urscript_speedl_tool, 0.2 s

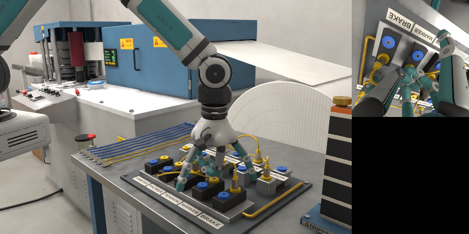R 79 324 658, -1 100 3, -23 -3 97, 15, tips 0 20 115, 89 -29 145, 5 -13 127, -5 -12 128, -89 -29 145. Base. Camera 1189, -1 26 97, 100 3 0

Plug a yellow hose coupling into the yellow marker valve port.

speedl(in_tool([0.001, 0.004, -0.118, 0.00, 0.00, 0.00]), a=5)
rq_move(243)
set_thumb([0.000, -0.072, 0.049])
set_index([0.063, -0.023, -0.038])
set_middle([0.055, 0.054, 0.060])
set_ring([-0.055, 0.054, 0.060])
set_little([-0.063, -0.021, -0.035])
set_base([0.000, 0.000, 0.00])
